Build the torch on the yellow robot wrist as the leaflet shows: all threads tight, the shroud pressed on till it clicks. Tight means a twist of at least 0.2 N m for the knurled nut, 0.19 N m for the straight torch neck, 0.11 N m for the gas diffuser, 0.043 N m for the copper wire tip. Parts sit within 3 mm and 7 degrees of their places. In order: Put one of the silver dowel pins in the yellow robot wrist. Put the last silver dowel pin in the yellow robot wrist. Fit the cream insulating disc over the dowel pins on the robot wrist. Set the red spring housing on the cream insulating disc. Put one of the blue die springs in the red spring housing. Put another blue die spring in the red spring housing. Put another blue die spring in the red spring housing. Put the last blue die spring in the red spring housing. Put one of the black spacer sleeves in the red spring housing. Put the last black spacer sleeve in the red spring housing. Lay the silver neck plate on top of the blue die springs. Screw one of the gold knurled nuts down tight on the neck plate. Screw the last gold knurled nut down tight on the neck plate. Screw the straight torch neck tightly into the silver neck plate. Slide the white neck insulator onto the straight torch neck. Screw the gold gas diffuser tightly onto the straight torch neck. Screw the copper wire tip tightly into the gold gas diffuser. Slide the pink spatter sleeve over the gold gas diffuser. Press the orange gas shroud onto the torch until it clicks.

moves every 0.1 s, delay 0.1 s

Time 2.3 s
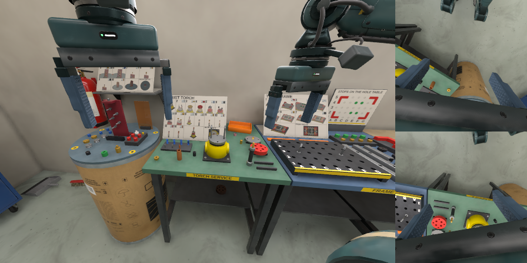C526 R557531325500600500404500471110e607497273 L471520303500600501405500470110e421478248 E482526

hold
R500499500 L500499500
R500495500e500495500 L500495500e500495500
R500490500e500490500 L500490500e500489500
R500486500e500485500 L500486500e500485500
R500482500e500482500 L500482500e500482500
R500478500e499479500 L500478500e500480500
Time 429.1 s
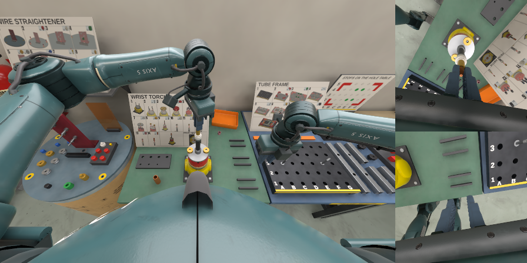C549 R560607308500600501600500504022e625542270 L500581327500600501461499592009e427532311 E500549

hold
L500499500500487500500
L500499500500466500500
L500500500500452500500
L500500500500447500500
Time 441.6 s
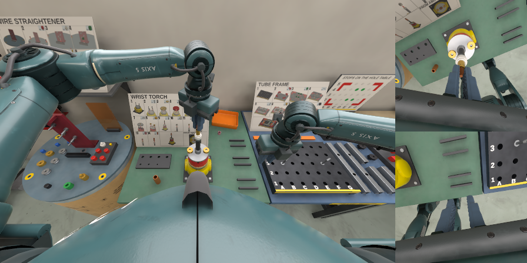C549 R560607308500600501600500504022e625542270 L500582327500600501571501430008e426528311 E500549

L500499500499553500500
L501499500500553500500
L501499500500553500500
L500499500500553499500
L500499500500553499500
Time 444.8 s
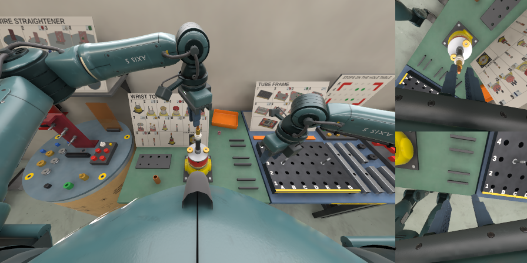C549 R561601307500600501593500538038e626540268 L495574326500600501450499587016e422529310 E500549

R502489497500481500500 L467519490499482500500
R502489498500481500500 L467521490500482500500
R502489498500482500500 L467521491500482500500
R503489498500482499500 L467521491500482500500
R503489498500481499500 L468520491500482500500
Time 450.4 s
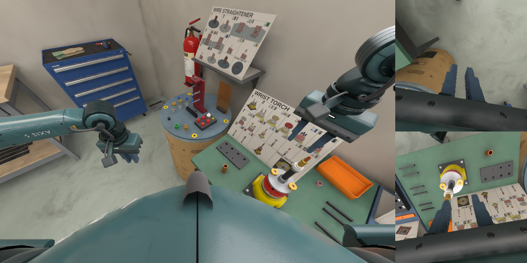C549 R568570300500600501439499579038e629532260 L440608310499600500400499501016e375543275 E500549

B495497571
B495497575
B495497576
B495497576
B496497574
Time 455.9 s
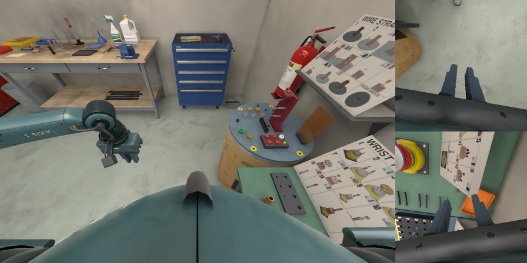C549 R653579227500600502594500534038e602536172 L440608310499600500400499501016e375543274 E500549

R529503476500518500500
R529503476500518499500
R529503476500518499500
R529502476500518500500
R529503476499517500500e512502510
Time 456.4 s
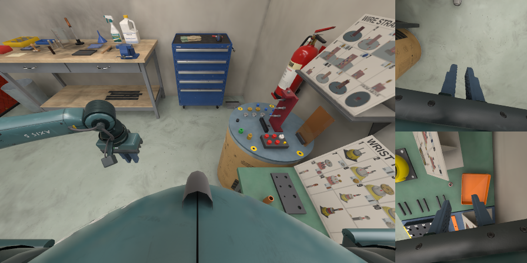C549 R669580213500600501600500499038e605534174 L440608310499600500400499501016e375543274 E500549

R527503477499517500500
R524502480500515500500
R514501488500509499500
R505501496
hold
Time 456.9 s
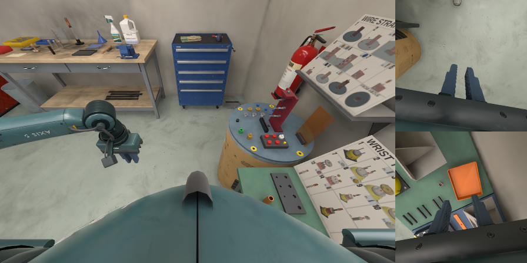C549 R682581202499600501596501471038e610534179 L440608310499600500400499501016e375543274 E500549

hold
R500500501
Re500487500
Re499471501
Re499466503
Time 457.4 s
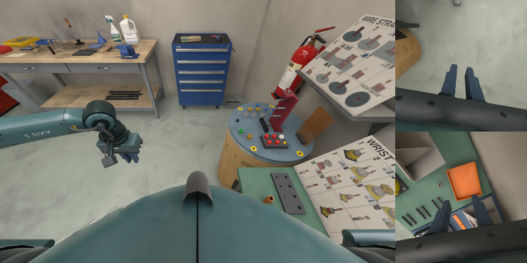C549 R682582202500600501596500471038e610532179 L440608310499600500400499501016e375543274 E500549

Re499466506
Re500470508
R500499501e501471511
R500499501e502471514
Re503473516
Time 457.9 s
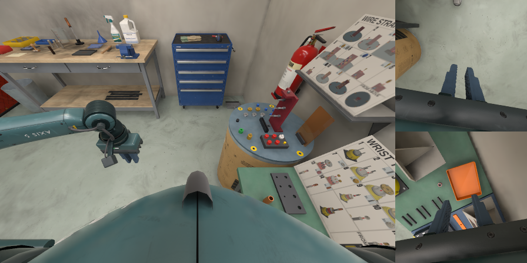C549 R682581201500600501596500471038e610514183 L440608310499600500400499501016e375543275 E500549

Re503475518
Re504477520
Re504478522
Re505481523
Re505484523
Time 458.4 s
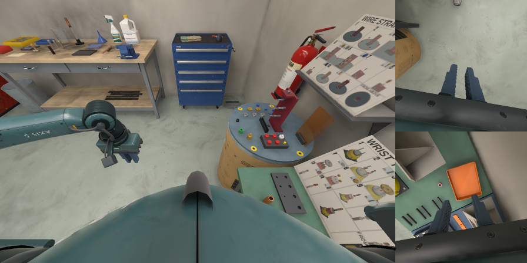C549 R682581201500600501596500471038e612500193 L440608310499600500400499501016e375543274 E500549

Re506486524
Re506488525
Re505492521
hold
hold
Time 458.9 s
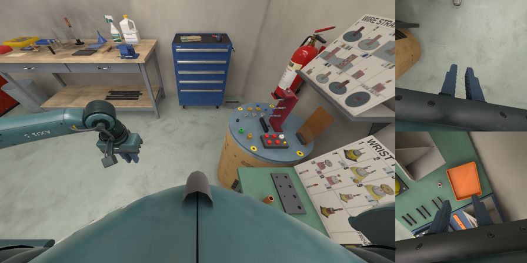C549 R682581201500600501596500471038e615493206 L440608310499600500400499501016e375543274 E500549

R500500500
hold
hold
R500520500501500500500
R500539499502500499500
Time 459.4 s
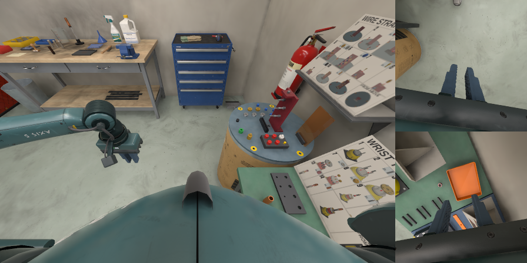C549 R682582201500600501596500471038e615493207 L440608310499600500400499501016e375543274 E500549

R501547499503500499500
R501546499503500499500
R500545500503500499500
R500545500503500499500
R500545499
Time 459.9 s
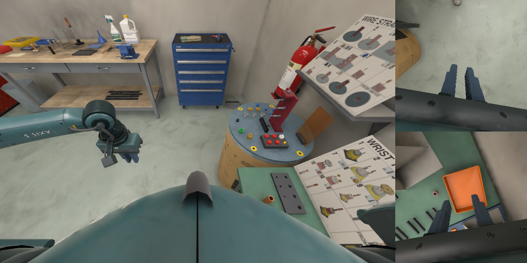C549 R682608201502600507596501471038e621506203 L440608310499600500400499501016e375543274 E500549

R500545499502500499500
R500545499503501499500
R498544500503501499500
R488539500503500499500
R477533500503500498500
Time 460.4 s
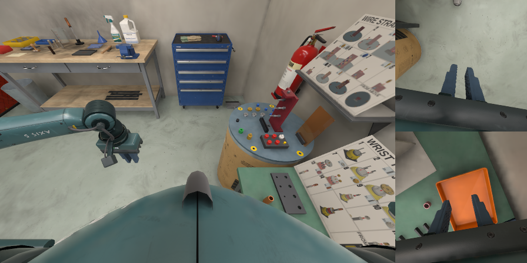C549 R681633201503599513596501471038e625525201 L440608310499600500400499501016e375543274 E500549

R467524500504500498500e488503477
R461518501505500498500e485498474
R458516501504500499500e481499471
R458516500504500499500e477504468
R463514501504500499500e475509468
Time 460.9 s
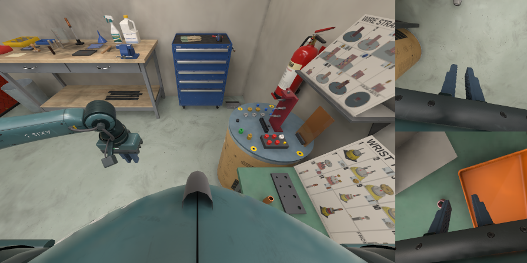C549 R661645201506598520596500471038e619528189 L440608310499600500400499501016e375543274 E500549

R469511501504500499500e477511473
R482506502e485507484
R494502501
hold
hold
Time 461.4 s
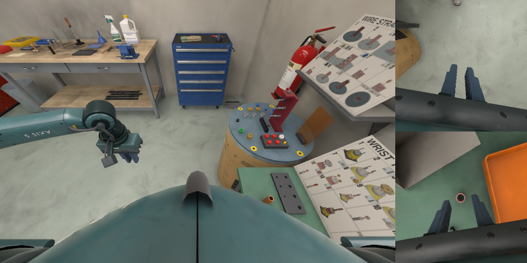C549 R650649202508597525596500471038e609532178 L440608310499600500400499501016e375543274 E500549

R499509502e495514494
R499518504e489528490
R500519503e490529492
R500514501e492521495
R500510499e494513497
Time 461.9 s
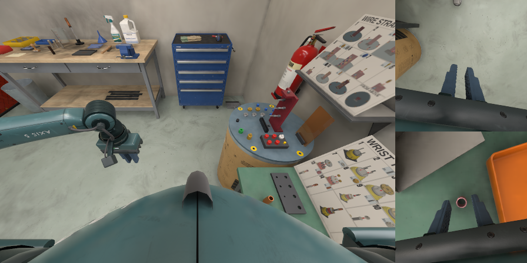C549 R650656203507597525596500471038e605541175 L440608310499600500400499501016e375543275 E500549

R500507499e497508499
Re498504499
hold
hold
hold
R500500501500500500462
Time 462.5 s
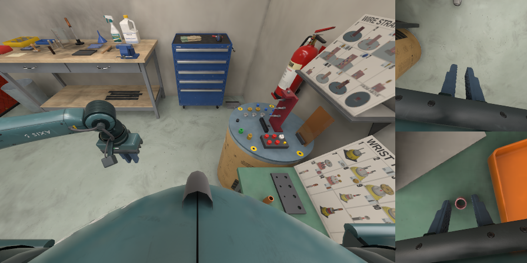C549 R650658203507597525596500471038e604545174 L440608310499600500400499501016e375543274 E500549

hold
hold
hold
hold
hold
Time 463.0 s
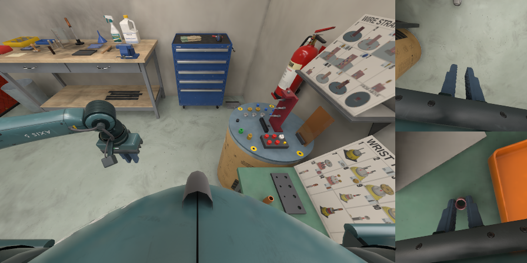C549 R650658203507597525596500471019e604545174 L440608310499600500400499501016e375543274 E500549

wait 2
R504489500
R510478500499500501500
R524475499497500501500
R539476498496500501500
R547476499495500502500
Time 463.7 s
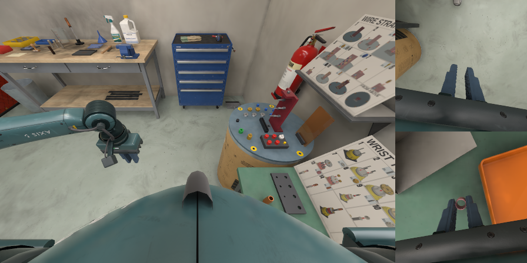C549 R656651203507597523596500471019e606540175 L440608310499600500400499501016e375543274 E500549

R548475499495500502500
R544471499495500501500
R538467499495500501500
R523458498495500501500
R508450498496500500500
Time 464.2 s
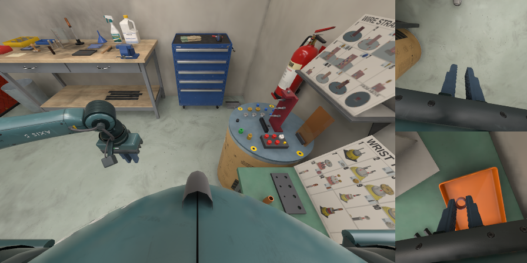C549 R680635202503599514596501471019e617537187 L440608310499600500400499501016e375543274 E500549

R500446499497500500500e493463495
R499445499498500501500e489467494
R499446499497500501500
R499446499497499501500
R499445499497500501500
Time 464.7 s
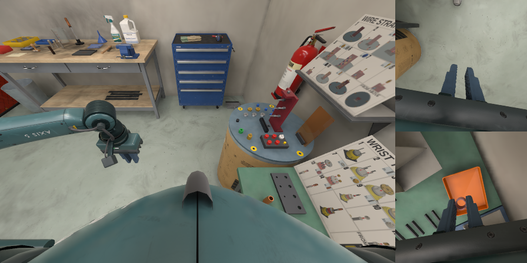C549 R682606201502600507596500471019e614518186 L440608310499600500400499501016e375543275 E500549

R499446499498500501500
R499447499498500502500
R500451499497500501500
R500470500
hold
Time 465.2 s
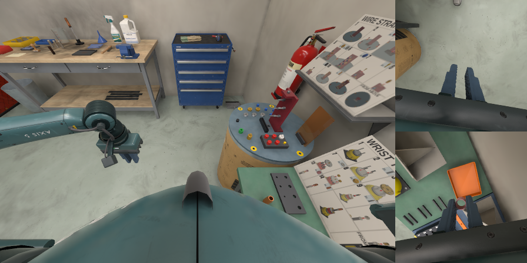C549 R682576201500600501596500471019e610503189 L440608310499600500400499501016e375543275 E500549

R500500499
hold
hold
hold
R500501501
R497501504500498501500e499503497
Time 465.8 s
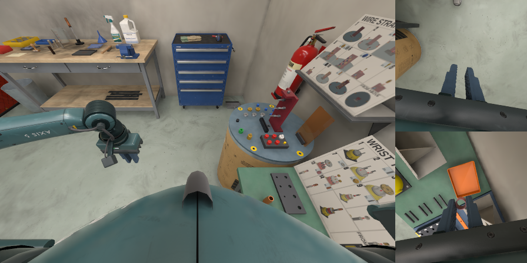C549 R682574201500600501596500471019e609501189 L440608310499600500400499501016e375543274 E500549

R492502510500495501500e497503494
R487503517500491500500e493503490
R482502524500487500500e492506487
R476499531500483500500e491511484
R471494535500479500500e491518481
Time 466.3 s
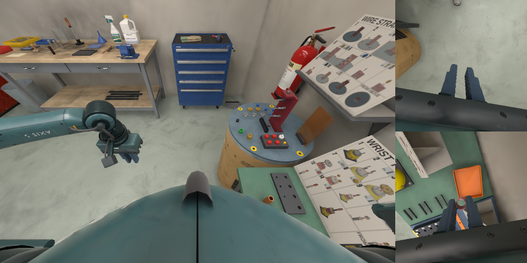C549 R676575208500600501599500484019e607503185 L440608310499600500400499501016e375543274 E500549

R469488533501476500500e493526480
R470483527501477500500e496530483
R475481518500480500500e499529488
R481483511500484501500e501525493
R487487507500489501500e502517497
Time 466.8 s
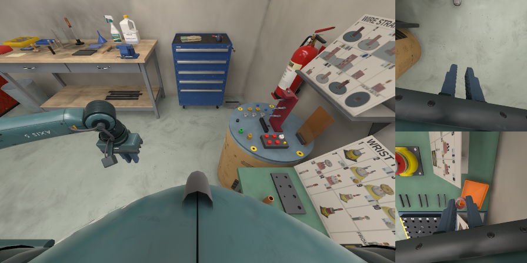C549 R661568224501600501597499525019e603517175 L440608310499600500400499501016e375543275 E500549

R493493503e502510499
R497497501500498500500e501503500
Re500500500
hold
hold
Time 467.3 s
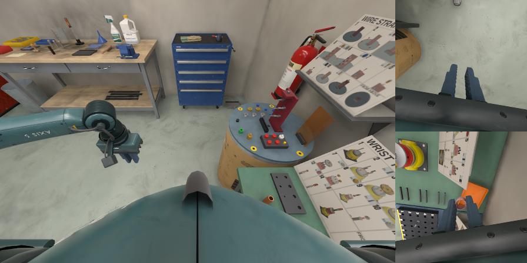C549 R657564226500600501593500536019e603522174 L440608310499600500400499501016e375543274 E500549

R488501509500492500500
R476502518500484500500
R472502522500482500500
R473502522500482500500e502504501
R473502522500481500500e504506502
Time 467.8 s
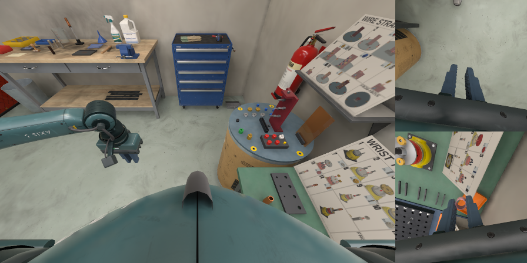C549 R648565234500600501583499555019e603522174 L440608310499600500400499501016e375543274 E500549

R472502522500481500500e505505503
R472502521500481500500
R472502521500481501500
R473502521500481501500
R473502521500482500500
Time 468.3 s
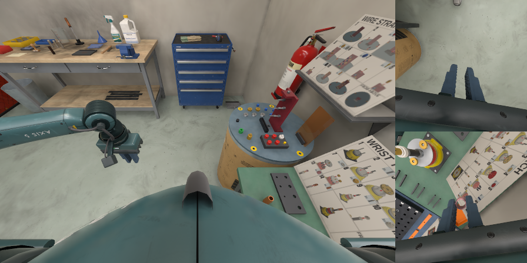C549 R632566246500600501557500582019e606524176 L440608310499600500400499501016e375543275 E500549

R472502522500482500500
R472502522500481500500
R473502521501481500500e515505516
R473502521501482501500
R473502521500482501500
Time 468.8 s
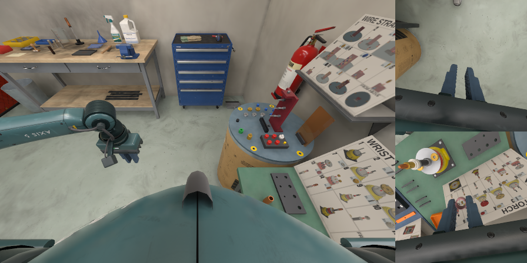C549 R617567258500600501525499597019e613525183 L440608310499600500400499501016e375543274 E500549

R473502522500481500500
R472502522500481500500
R472502521500481500500
R473502521500482500500
R473502522500482500500
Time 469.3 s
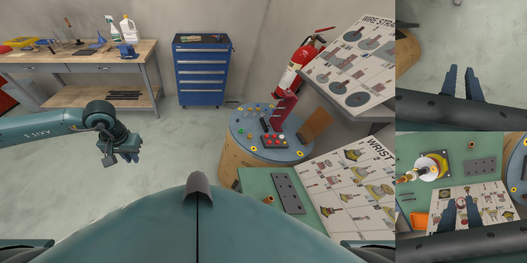C549 R602568270500600500489500599019e624525198 L440608310499600500400499501016e375543274 E500549

R473502522500481500500
R472502521501481500500
R472502521501481500500
R473502521500482500500
R473501522500482500500
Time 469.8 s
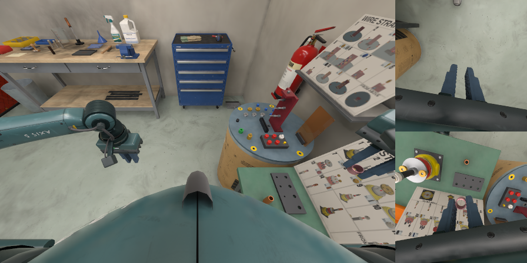C549 R586569282500600501454499589019e632529222 L440608310499600500400499501016e375543275 E500549

R472502522500481501500
R472502521500481500500
R473502521500481500500e492511550
R474501521501482500500
R476501519501484500500
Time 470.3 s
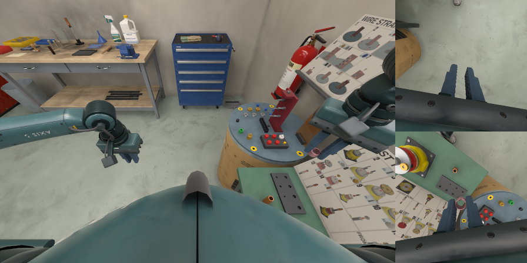C549 R571570295500600500425500567019e632537252 L440608310499600500400499501016e375543274 E500549

R485502511500490500500
hold
R500500500
hold
B500501500
